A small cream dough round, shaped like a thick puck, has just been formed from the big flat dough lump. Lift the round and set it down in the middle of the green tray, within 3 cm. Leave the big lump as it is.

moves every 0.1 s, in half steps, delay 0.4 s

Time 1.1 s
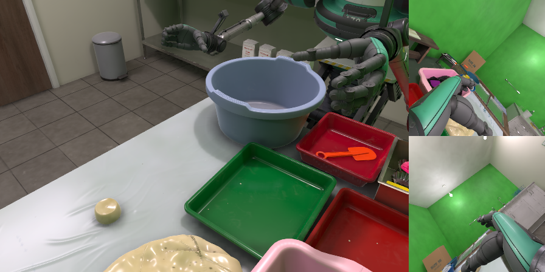C538 R486583469498490401409458506096t515488623i521606624m504606625r487607622l472604602e566591574 L541550354403510480480506598096t515512623i521394624m504394625r487393622l472396602e641609403

hold
R490506485506498500500 L501494499499504499500
R474516459513496499500 L503482495498510494500
R459526432521492500500 L505472490495514488500
R448532415527490500500 L506468489494518487500
R444534408530488500500 L506464489494520487500
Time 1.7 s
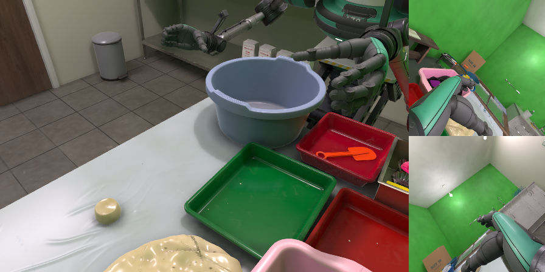C538 R486583468498491400409458506096t515488623i521606624m504606625r487607622l472604602e565591574 L541550354402510481481506598096t515512623i521394624m504394625r487393622l472396602e641609403

R445534405530488500500 L508460491494520487500
R446536403530490500500 L509458489495520486500
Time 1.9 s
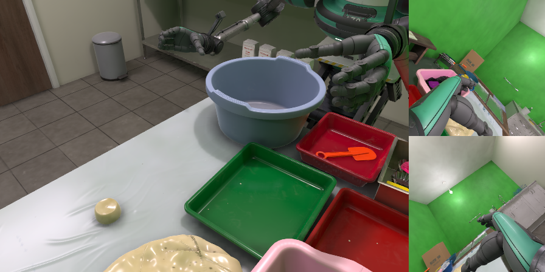C538 R482586462501497400409458500096t515488623i521606624m504606625r487607622l472604602e558592571 L542547353402513485486508599096t515512623i521394624m504394625r487393622l472396602e642607399

R449536401533490500500 L509456489495518486500
R452534404533490500500 L509456489495516488500e508454455
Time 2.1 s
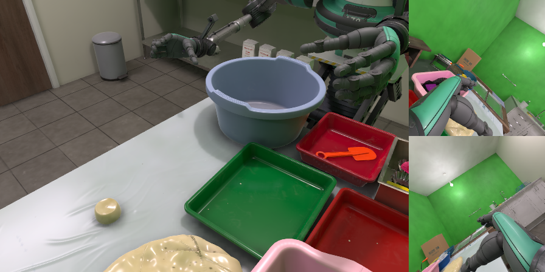C538 R478589455504505400409458494096t515488623i521606624m504606625r487607622l472604602e553592569 L542545353402516490491510599096t515512623i521394624m504394625r487393622l472396602e642605397

R456532411530490500500 L508460491495516491500
R460532415527492500500 L508462491495514491500
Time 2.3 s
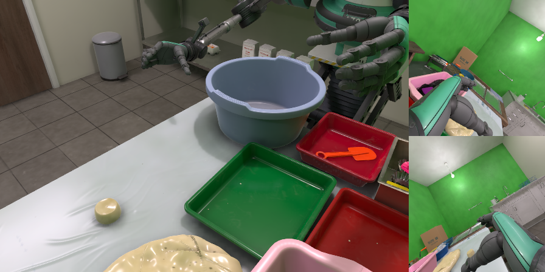C538 R472594443510517402410459484096t515488623i521606624m504606625r487607622l472604602e536589561 L543540352402522498501513599096t515512623i521394624m504394625r487393622l472396602e644599389

R464530417525492501500e435460418 L508462491496512493500
R465530416524492500500e441458413 L508464491496510493500
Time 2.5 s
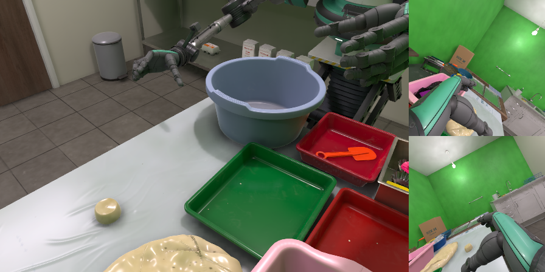C538 R467598433514527405411461476096t515488623i521606624m504606625r487607622l472604602e526585554 L544536351404526503507514599096t515512623i521394624m504394625r487393622l472396602e644595385

R465532413527492500500e445450402 L507466493498508494500
R466534407527490500500e453444387 L506468492498506494500
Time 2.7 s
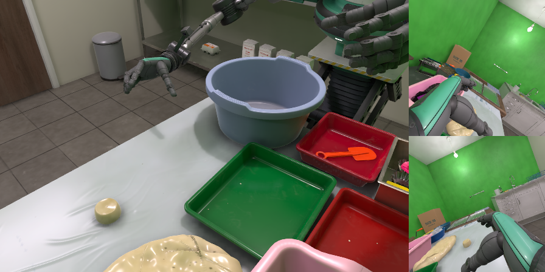C538 R464601426516534407412463471096t515488623i521606624m504606625r487607622l472604602e522583550 L544533351404528507512515598096t515512623i521394624m504394625r487393622l472396602e645593383

R469530408527490500500e463440377 L505468493499506496500
R472530415525492501500 L506472495499506496500
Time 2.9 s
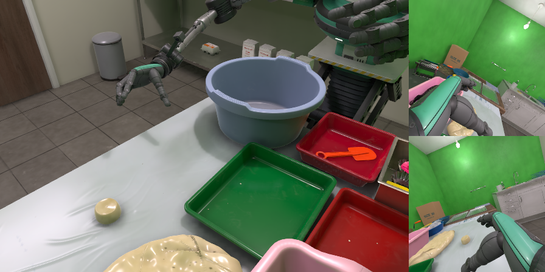C538 R460606416520543412413466464096t515488623i521606624m504606625r487607622l472604602e512576538 L545529350406532511517517597096t515512623i521394624m504394625r487393622l472396602e644587379

R480520438520494501500 L506480498
R489506467
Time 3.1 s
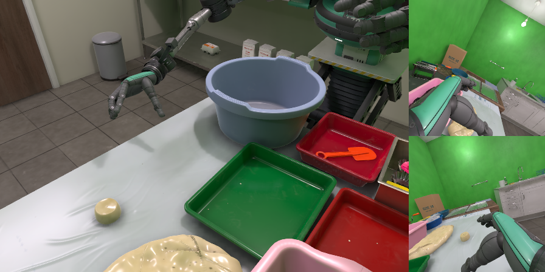C538 R456610407522551417415469458096t515488623i521606624m504606625r487607622l472604602e508571527 L546526349407534513520517597096t515512623i521394624m504394625r487393622l472396602e644585377

R498500491504500502500
L500496503
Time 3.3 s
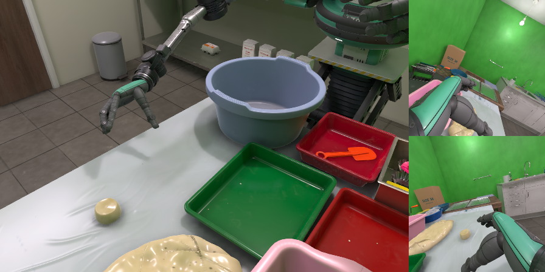C538 R453613399525558422416473453096t515488623i521606624m504606625r487607622l472604602e505566514 L546523349408535515522517596096t515512623i521394624m504394625r487393622l472396602e643582376

hold
hold
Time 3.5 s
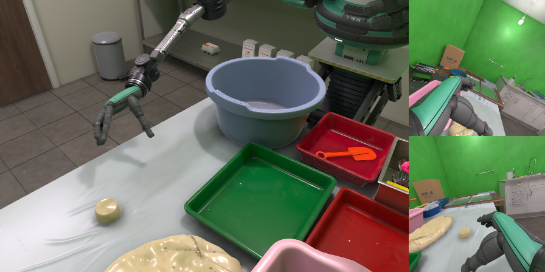C538 R452614395526561425417475450096t515488623i521606624m504606625r487607622l472604602e505564508 L547522348408536515523517596096t515512623i521394624m504394625r487393622l472396602e643581375

hold
hold
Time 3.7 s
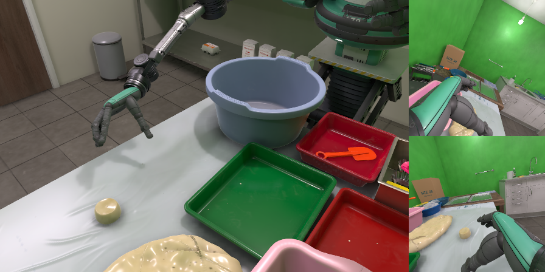C538 R452614395525562426417474450096t515488623i521606624m504606625r487607622l472604602e505563508 L547521349408536515523517596096t515512623i521394624m504394625r487393622l472396602e643581375

R501498499 L501500501
hold
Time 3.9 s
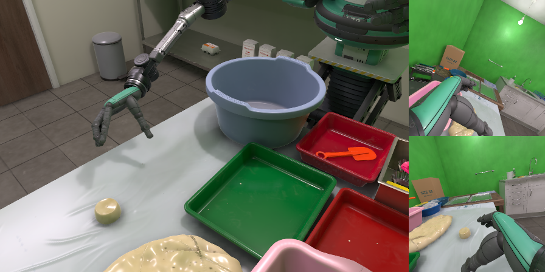C538 R452614395525562426417474450096t515488623i521606624m504606625r487607622l472604602e505563508 L547521348408536515523517596096t515512623i521394624m504394625r487393622l472396602e643581375

hold
hold
R501496501 L500498500
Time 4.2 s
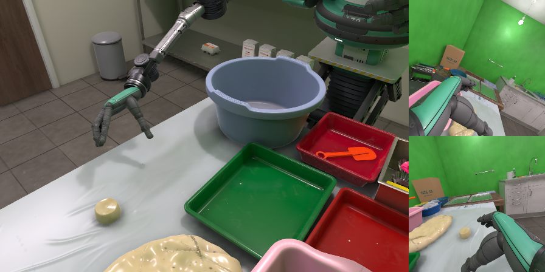C538 R452614395525562426417474450096t515488623i521606624m504606625r487607622l472604602e505563508 L547521349408536515523517596096t515512623i521394624m504394625r487393622l472396602e643581375

L500496500
Re493502507 Le493504493
R500498500e488504511 Le488510487
R500500500e484506515 L500500500e483514483
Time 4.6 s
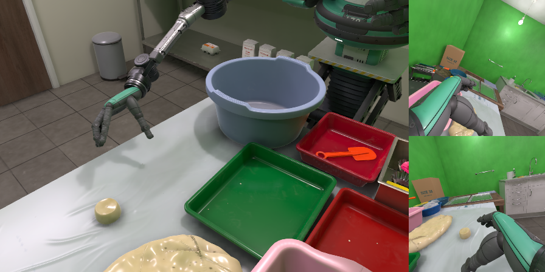C538 R452614395525562426417474450096t515488623i521606624m504606625r487607622l472604602e505563507 L547521348408536515523517596096t515512623i521394624m504394625r487393622l472396602e643581375

Re484504515 Le478512482
R500494500e484506515 L501494501e477512480
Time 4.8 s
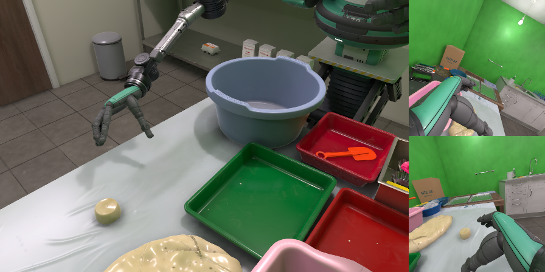C538 R452613395525562425417474450096t515488623i521606624m504606625r487607622l472604602e505563508 L547521348408535515523517596096t515512623i521394624m504394625r487393622l472396602e642581375

Re482506516 Le474514477
Re482506516 Le473516476
